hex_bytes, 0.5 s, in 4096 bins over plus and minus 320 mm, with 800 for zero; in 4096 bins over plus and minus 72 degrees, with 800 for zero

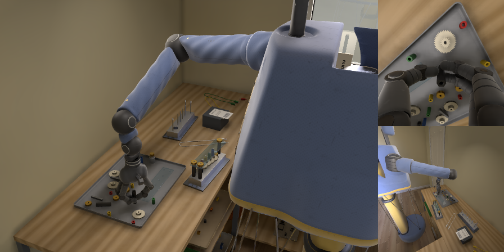R -212 1089 1277, -1 100 0, -91 -1 -42, 5, tips 0 -16 159, 15 8 158, -15 15 161. Base. Camera 1127, 0 50 87, 100 -1 0

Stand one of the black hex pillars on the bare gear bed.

6F4727623807801838FFF8008077FA8008008008008008007FF7FE7FF
